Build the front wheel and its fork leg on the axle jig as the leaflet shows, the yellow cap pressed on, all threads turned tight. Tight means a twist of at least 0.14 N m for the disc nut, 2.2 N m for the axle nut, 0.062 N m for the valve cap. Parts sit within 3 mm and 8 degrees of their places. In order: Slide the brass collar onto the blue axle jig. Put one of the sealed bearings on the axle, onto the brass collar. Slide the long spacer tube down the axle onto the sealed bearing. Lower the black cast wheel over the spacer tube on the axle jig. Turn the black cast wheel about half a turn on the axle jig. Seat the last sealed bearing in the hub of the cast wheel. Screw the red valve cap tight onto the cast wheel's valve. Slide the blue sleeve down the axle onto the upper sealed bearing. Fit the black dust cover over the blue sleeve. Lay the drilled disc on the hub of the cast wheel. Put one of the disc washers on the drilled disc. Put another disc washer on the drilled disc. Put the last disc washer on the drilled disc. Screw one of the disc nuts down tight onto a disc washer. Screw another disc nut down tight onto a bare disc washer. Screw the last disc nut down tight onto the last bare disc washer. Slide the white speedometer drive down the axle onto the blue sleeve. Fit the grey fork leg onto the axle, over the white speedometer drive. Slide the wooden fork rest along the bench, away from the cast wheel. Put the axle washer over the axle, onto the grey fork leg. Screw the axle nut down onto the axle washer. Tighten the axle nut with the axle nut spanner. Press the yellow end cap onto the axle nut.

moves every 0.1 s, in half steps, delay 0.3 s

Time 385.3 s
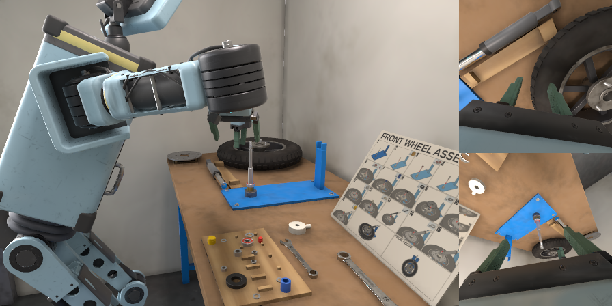C514 R504550487514586549404500528110e501504383 L512580608496600506543497590052e437522616

L536430490498472496500e532462471
L528438489496478497500e524466473
L523446492496482497500
L519458492498486496500
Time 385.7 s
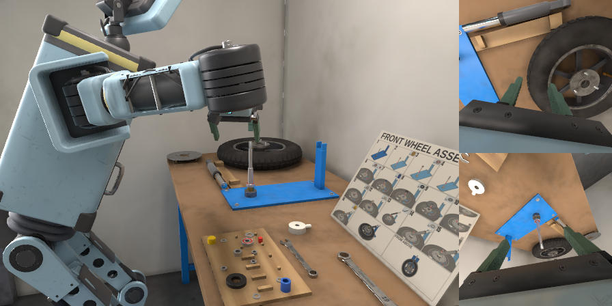C514 R504551487514586549404500528110e501504383 L524562607498600503517498598052e448513608

L512472493499490498500
L505482497500494500500
hold
L500500500
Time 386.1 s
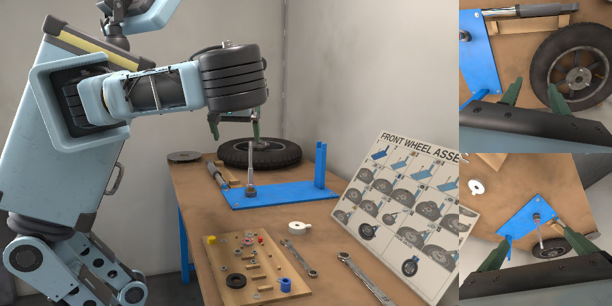C514 R504550487514586549404500528110e501504383 L529550605500600500503500600052e453506603

hold
hold
R505494504498506501500 L500496500
R514488513494514501500 L500492500500500500532
R529486532487534505500
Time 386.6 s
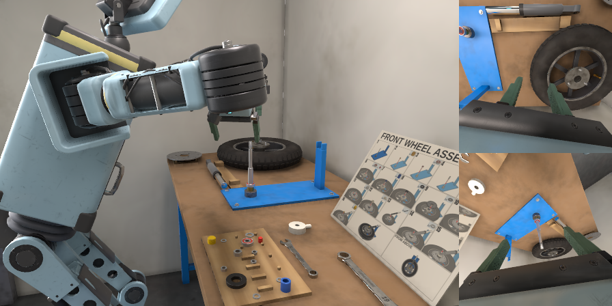C514 R504550487514586549404500528110e501504383 L530548604500600500500500600052e454505602

R543490552480554513500e539456606 L500500500500500500540
R554496564475568518500e534454632 L501504502500500500537
R558500571475574520500e525462641 L501508502
R556504570479576525500
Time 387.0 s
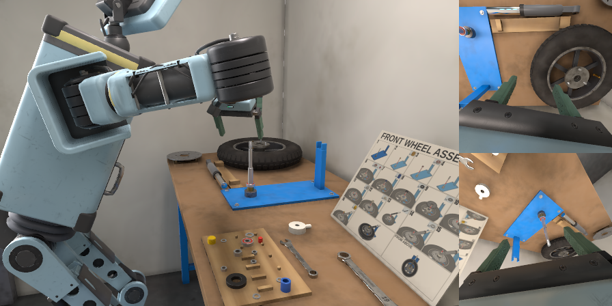C514 R508548492520590539411499546110e505501390 L530547604500600500500500600080e454505602

R553498569484574525500 L500498500
R546502564488568524500
R542502562493562524500
R537502553496554522500
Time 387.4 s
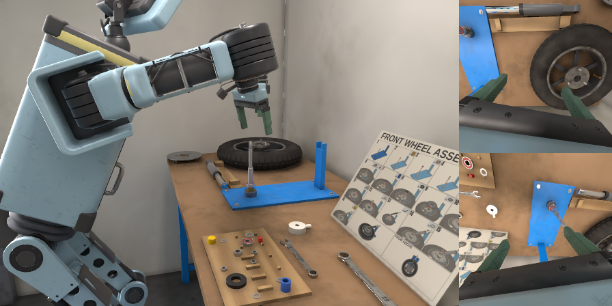C514 R520548508518598511450499586110e510493420 L530547605500600500500500600110e454505602

R528500540498540517500
R518500525500526509500
R510500510
Re499496503
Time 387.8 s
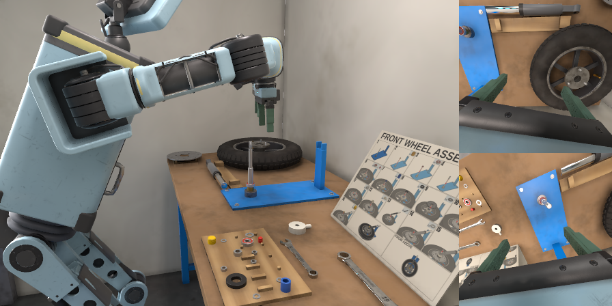C514 R528548520502600500492500600110e509496443 L530548605500600500500500600110e454505602

R502500499500500500500
hold
L500502500
hold
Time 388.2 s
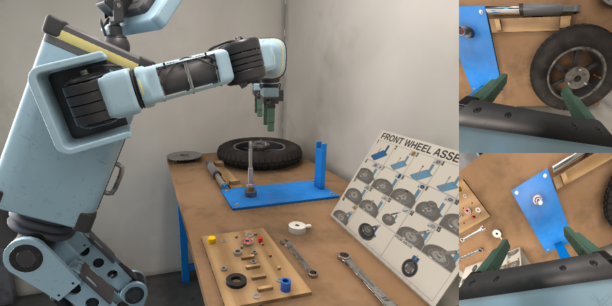C514 R530548523500600500500500600110e507497449 L530547604500600500500500600110e454505602

hold
B500502500
B501505500
B503509500
B505512500
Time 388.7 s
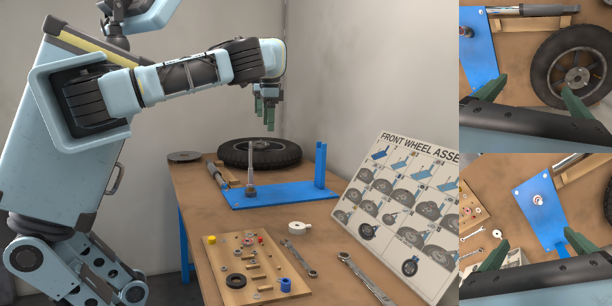C514 R530548523500600500500500600110e507497449 L530548604500600500500500600110e454505602

B507516500
B508519500
B508523500
R498500501 B509526501
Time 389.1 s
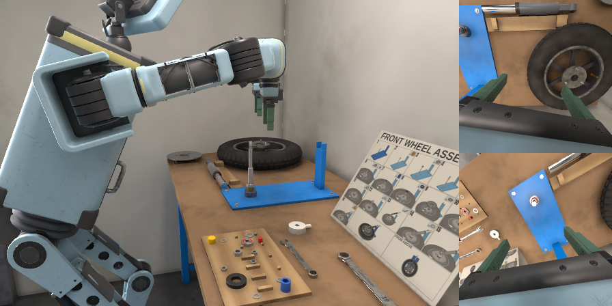C514 R530548527500600500500500600110e507497453 L530548609500600500500500600110e454505606

B510528501
B512530500
B513532500
B513534500
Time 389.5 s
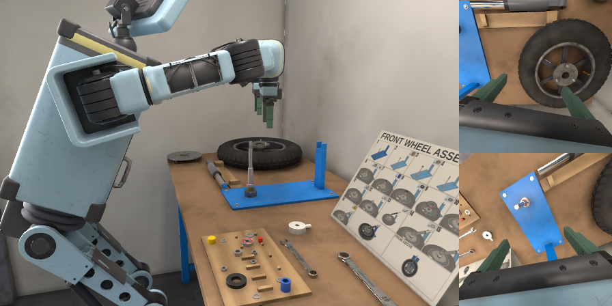C514 R531548539500600500500500600110e508497463 L531548620500600500500500600110e454505616

B513536501
B513537501
B514538501
B514538500
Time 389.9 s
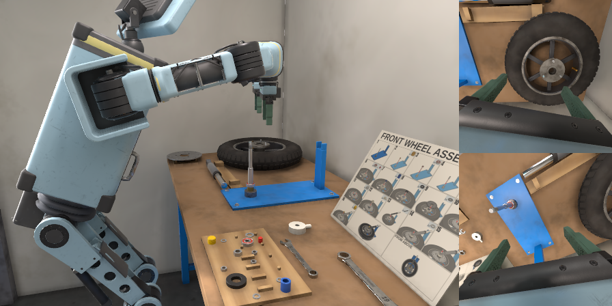C514 R532548554500600500500500600110e509497478 L532548636500600500500500600110e455505631

B514537500
B514537500
B514537501
B514536501
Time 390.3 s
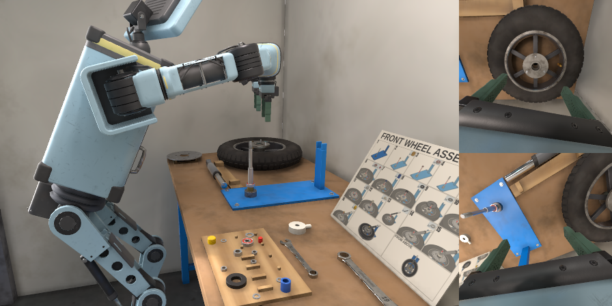C514 R533548573500600500500500600110e510497496 L533548654500600500500500600110e456505649

B513534500
B512532500
B511530500
B510527501
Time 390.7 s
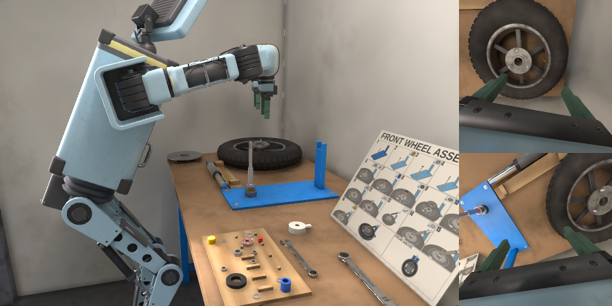C514 R534548590500600500499500600110e512497514 L534548672500600500499500600110e457505667

B509524501
B508522500
B507519500
B506515500
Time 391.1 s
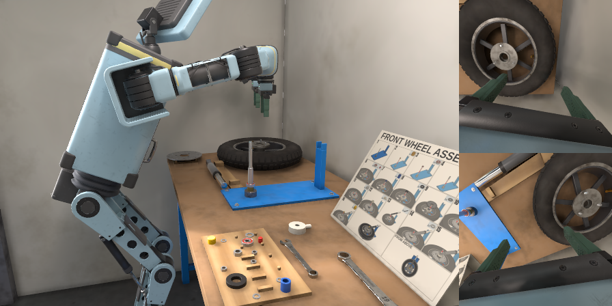C514 R535548604500600500499500600110e513497528 L534548686500600500499500600110e458505681

B505512500
B503508500
B502504500
hold
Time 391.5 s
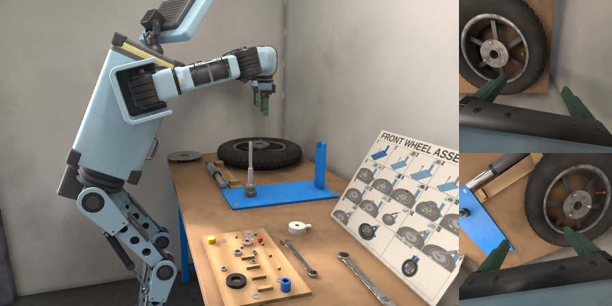C514 R535548613500600500499500600110e513497537 L535548694500600500499500600110e458505690

hold
hold
hold
hold
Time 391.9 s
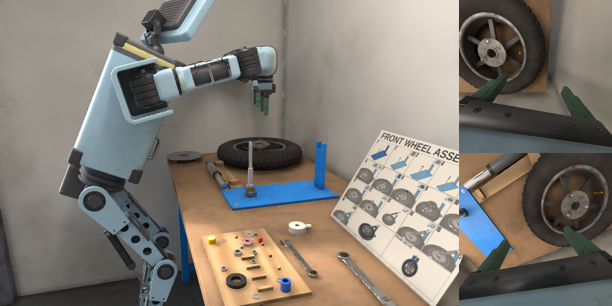C514 R536548614500600500499500600110e514497540 L535548696500600500499500600110e459505693

R500514500 L500514500
R499530498 L499530498
R499556498 L499556498
R499576498 L500574496
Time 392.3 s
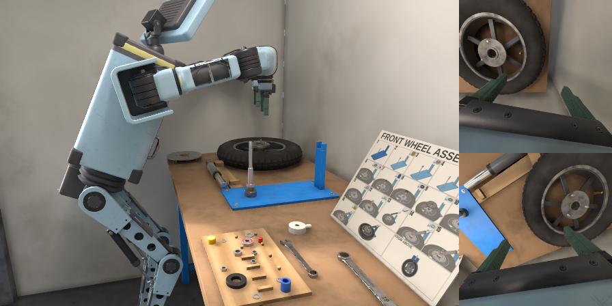C514 R536548614500600500499500600110e513497540 L535548696500600500499500600110e459505693

R496588497 L500588496
R496590497e505540497 L500590496
R496592497e503540501 L498592496
R496590497e502544504 L498590496
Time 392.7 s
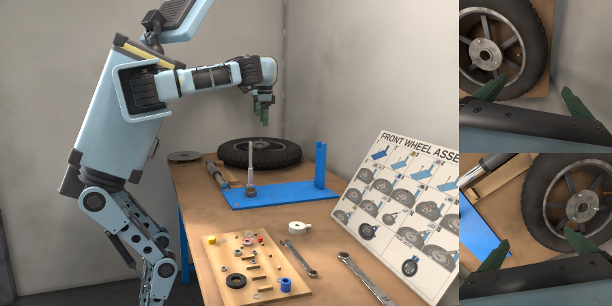C514 R535562614500600500499500600110e515503539 L535562695500600500499500600110e458511694

R496588497e501544506 L498588496
R496580497 L499582498
R499570498 L499570498
R500560500 L501560497e506522490
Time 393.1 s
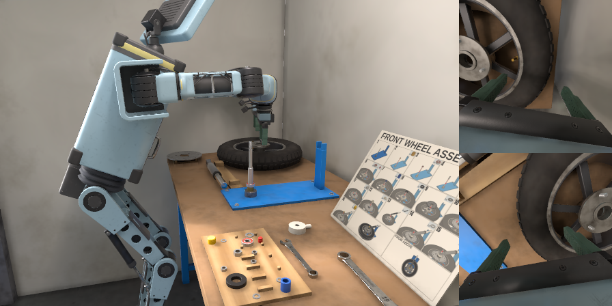C514 R535582613499600500499500600110e516513539 L535582694500600500499500600110e458521695

R500554500 L500554500
R499548498 L500546500
R500536500 L500534500
R500522500 L500522500
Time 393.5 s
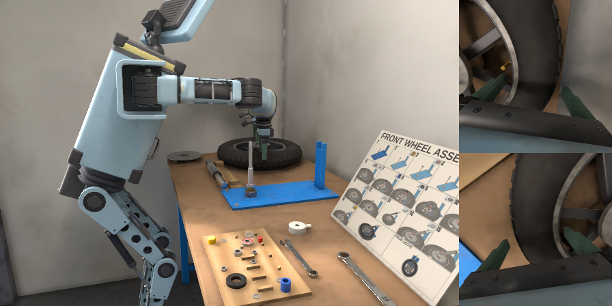C514 R534597613499600500499500600110e515521540 L535597694500600500499500600110e459528693

R498510501 L500510500
L500504500
L500500500
R500500500500500500460 L500500500500500500460
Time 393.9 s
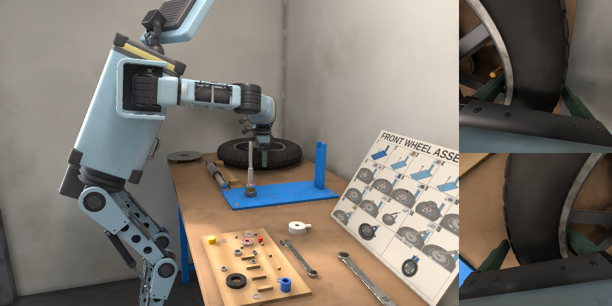C514 R534604613499600500499500600110e514527541 L535604694500600500499500600110e459532691

R500500500500500500460 L500500500500500500460
R500500500500500500460 L500500500500500500460
R502500495500500500460 L499498503502500499490
R502500495500500500490 L499498503502500499490
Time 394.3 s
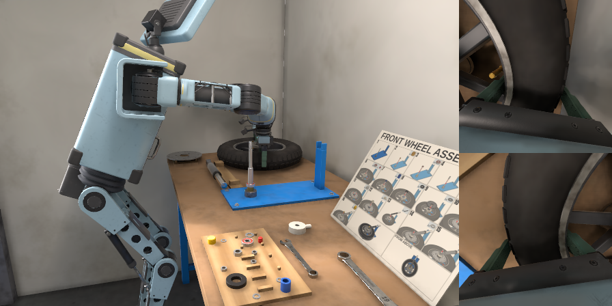C514 R534604613500600501499499600094e514527541 L535604694500600500499500600093e459532691

R502500495500500500490 L499498503500500500490
R502500495500500500490
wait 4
R502498495 L501496502
R502494495 L501494502
R502486495 L501486502
R502474495 L501474502
R502456495 L501454502
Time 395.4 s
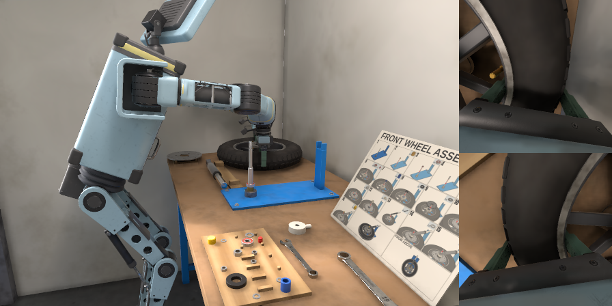C514 R534604613499600500499500600092e514527542 L535604694500600500499500600092e459532691

R503432496e507458487 L501432502
R501410497e508444489 L501408502501500497500
R501386497 L499384503
R502378499 L500378504
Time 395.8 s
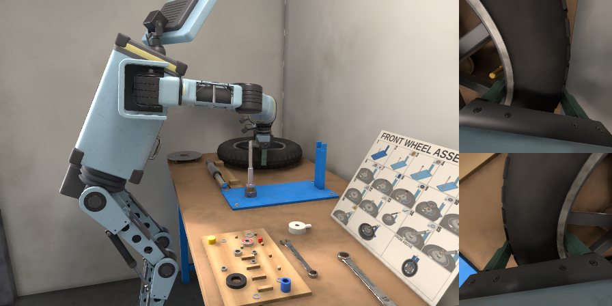C514 R534601613498600499498501600092e515526541 L535602693498600500499500600092e459532692

R504380498 L502378504
R501388497 L501384502e498450505
R501384497 L501382502e499446503
R501382497 L498380501e498446501
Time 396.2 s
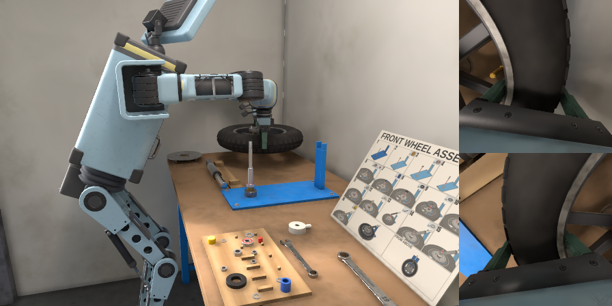C514 R534582613499600499498501600092e516515540 L535583694499600500499500600092e458523694

R499384498 L498382501e498448496
R499392498 L498390501e505452493
R499404498 L498404501e504450491
R500426496 L497424499
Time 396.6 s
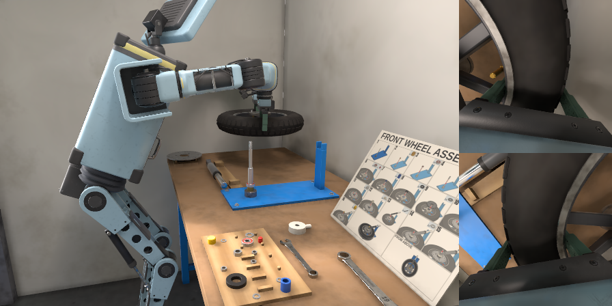C514 R535562613498600499498501600092e516505538 L535563694498600500499500600092e458514695

R498444496 L497442499
R498462496 L497460499
hold
hold
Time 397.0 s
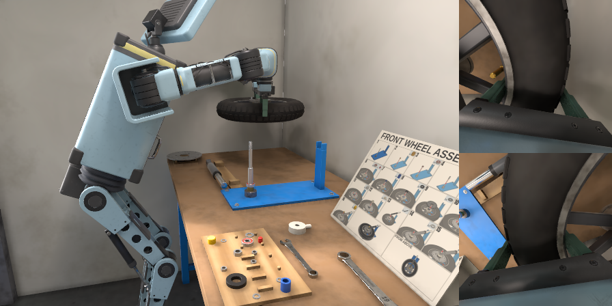C514 R535549613499600499498501600092e514498539 L535549694499600500499500600092e458506693

R498474496
hold
B499498500
B498494500
B497491499
B495487499
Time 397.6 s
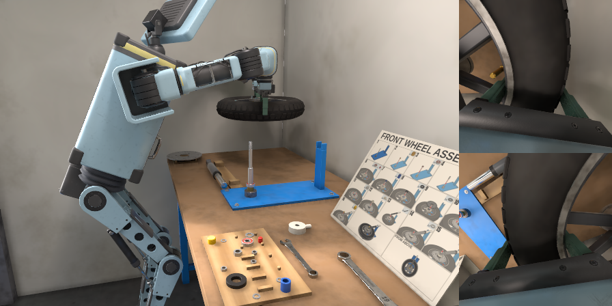C514 R535548613499600499499501600092e514497539 L535548694499600500499500600092e459505693

B494483499
B493480499
L496472497 B491478499
B490475499
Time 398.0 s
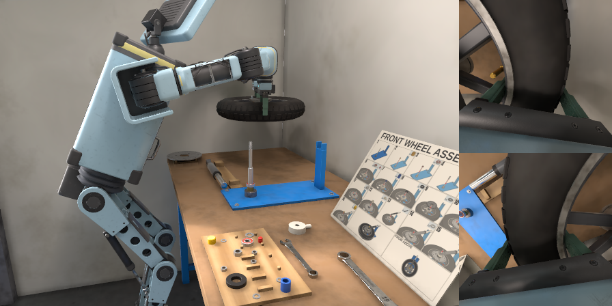C514 R535548609499600498499502600092e514497535 L535548690499600500499500600092e459505689

B489471499
B489469499
B488467498
B487466498
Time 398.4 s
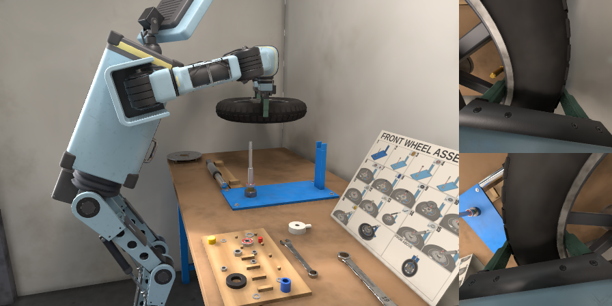C514 R534548598499600498499502600092e513497524 L535548679499600500499500600092e458505678

B486464498
B486463499
R497472495 B486463499
B486463498
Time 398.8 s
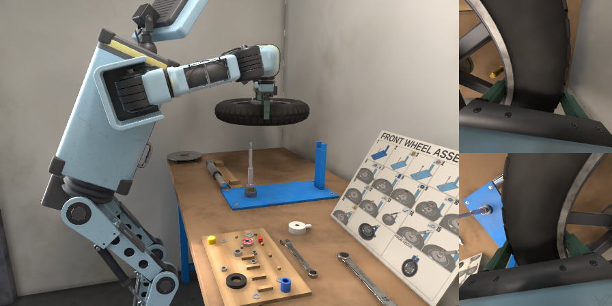C514 R533548582499600498500502600092e512497508 L535548663499600500500500600092e458505662

B486462498
B486462498
B486463498
B487465498
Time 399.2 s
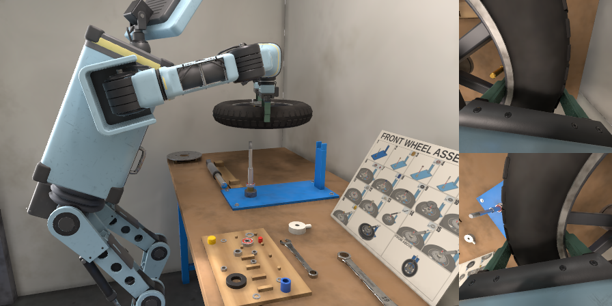C514 R532548564499600498500502600092e510497490 L534548644499600500501500600092e457505645

B487467499
B488469499
B489470498
B490473498
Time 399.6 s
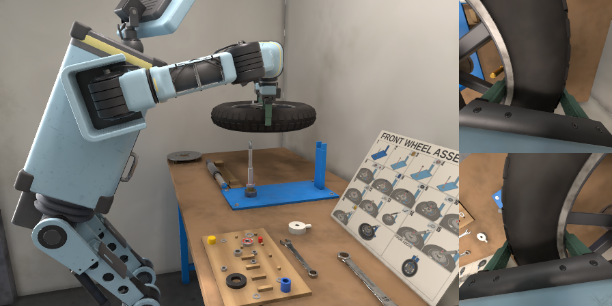C514 R531548545499600499501501600092e509497472 L533548626499600500501500600092e457505627

B491476499
B492479499
B493482499
B495485500
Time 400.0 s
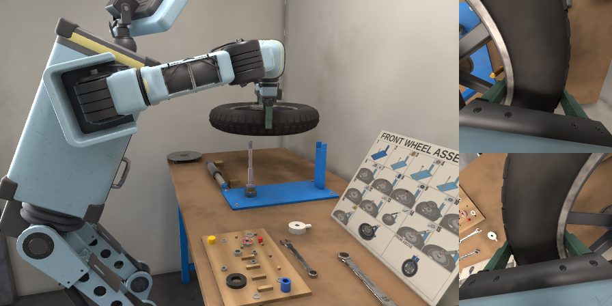C514 R530548530499600499501501600092e507497457 L533548611499600500502500600092e456505612

B496489500
B497493500
B499496499
hold
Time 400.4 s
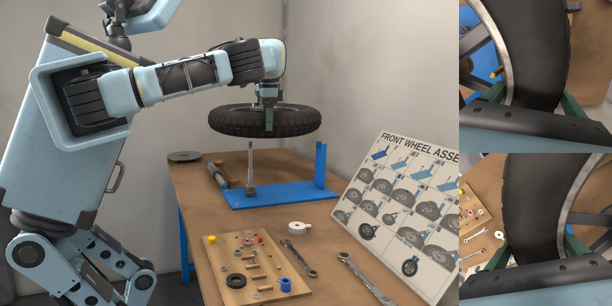C514 R529548521499600499501502600092e506497448 L532548602499600500502500600092e456505603

hold
hold
hold
hold
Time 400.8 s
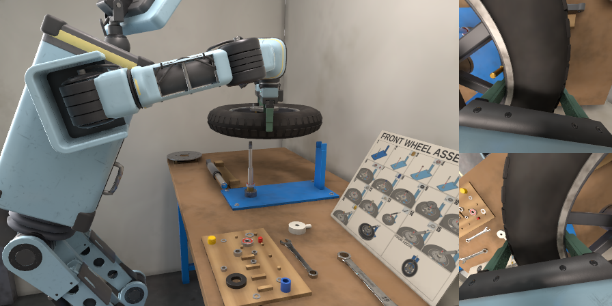C514 R529548519499600498501502600092e506497445 L532548600499600500502500600092e456505601

hold
hold
R494482489500498500500 L488482490500498500500
R493482479500494500500 L478482480500494500500
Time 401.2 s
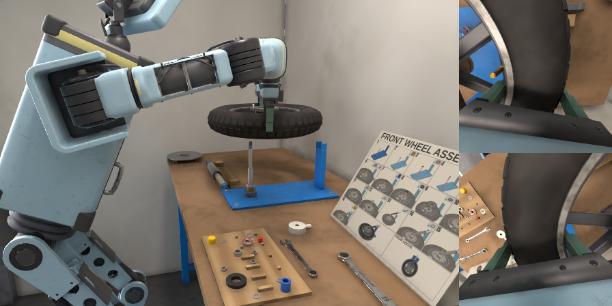C514 R529548519499600498501502600092e506497446 L532548600499600500502500600092e456505601

R495478464502490499500 L465476464502490499500
R494472451501484497500 L453468450501486497500
R493474440502480499500 L439472437501482497500
R490478435502478499500 L433474429502480499500
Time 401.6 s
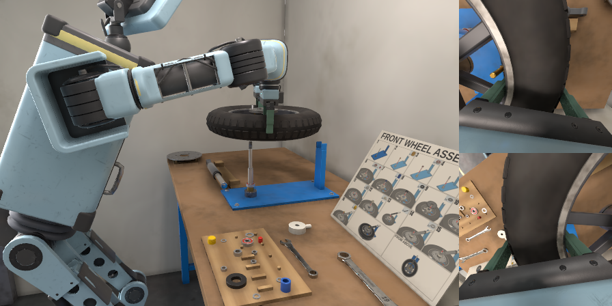C514 R529549517498600498499502600092e507498444 L530550597498600500498500600092e454506603

R492480434503478501500e505496429 L431474426502480499500e468492524
R491480437501476502500e502494436 L433476425502480499500e474492519
R492480443501478502500e499496444 L438476431499482498500e483490511
R491480453501482502500e500496453 L447476442499486498500e488488507
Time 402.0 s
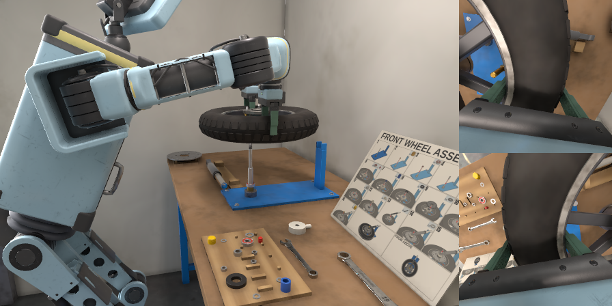C514 R529548504500600498484502599092e509497431 L517549583498600500483500599092e447508610

R494480467501486502500e496494466 L462476459501490497500e493490504
R493482479502490504500e498496479 L475478475502494499500e496494502
Re499496489 L487478489e496494502
Le498494501
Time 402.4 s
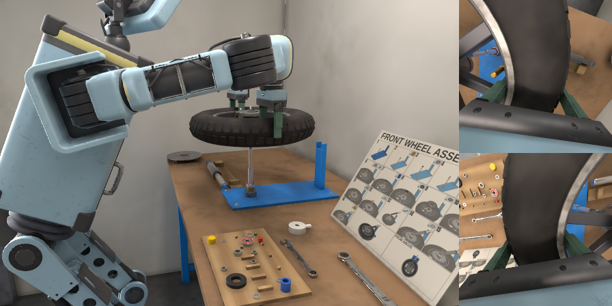C514 R528548492500600498470502595092e509498419 L505549569498600499469500595092e442507613

Le499490498
hold
hold
R495488498503498501500 L497482499
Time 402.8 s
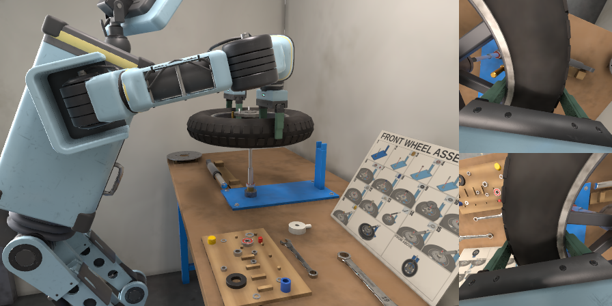C514 R528548491499600497467502595092e509498416 L503549567497600499467500594092e442508613

R496482497
hold
hold
hold
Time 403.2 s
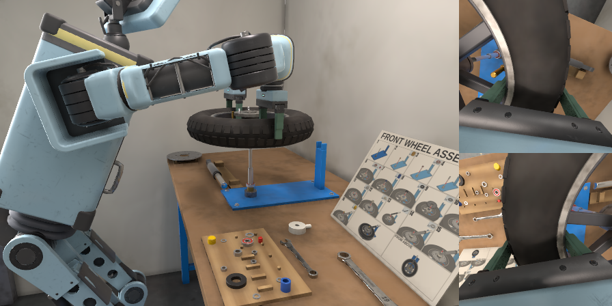C514 R528548491499600498468502595092e509497416 L503549567498600500467500594092e442507613

L497482499
R496484497
R496486497 L499484498
R498488496 L499486498
R498490496502498499500 L499486498503502496500
R498492496 L499488498
R498494496 L498492496
